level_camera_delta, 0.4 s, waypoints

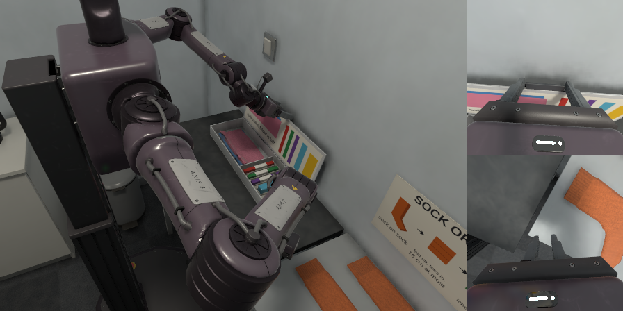R 116 730 433, 0 100 0, 87 0 -49, 24. L 203 612 980, 78 50 37, 43 1 -90, 83. Base. Camera 847, 2 65 76, 100 -3 0

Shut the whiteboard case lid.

R500500501 L496500498500501500492 B500501500
